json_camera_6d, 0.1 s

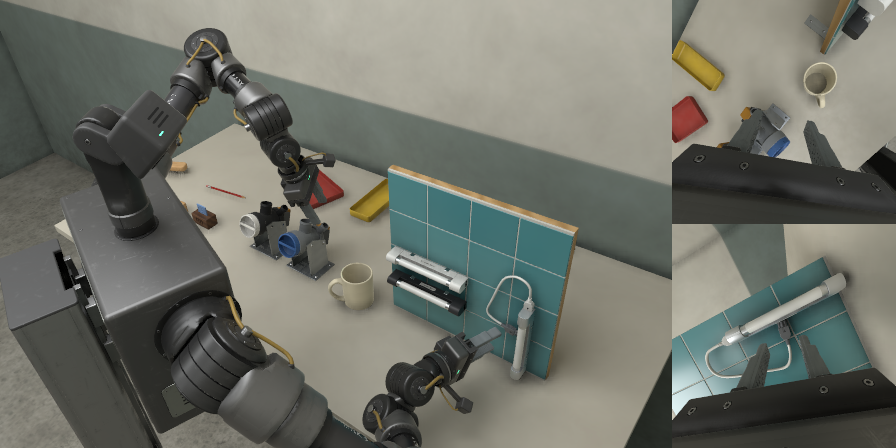R 319 241 1215, 85 -32 42, -10 69 72, 42. L -43 -36 1419, 38 63 67, -21 77 -61, 59. Base. Camera 1081, -9 -79 -61
{"right": {"position": [0.319, 0.241, 1.215], "rotation": [0.515, 0.652, -0.556, -0.096, 0.688, 0.719], "gripper": 0.042}, "left": {"position": [-0.043, -0.036, 1.419], "rotation": [0.903, -0.089, -0.421, -0.207, 0.767, -0.607], "gripper": 0.059}, "base": [0.000, 0.000, 0.000]}

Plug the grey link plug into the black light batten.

{"right": {"position": [0.320, 0.241, 1.218], "rotation": [0.502, 0.611, -0.613, -0.053, 0.729, 0.683], "gripper": 0.042}, "left": {"position": [-0.043, -0.036, 1.418], "rotation": [0.902, -0.089, -0.421, -0.208, 0.768, -0.606], "gripper": 0.059}, "base": [0.000, 0.000, 0.000]}
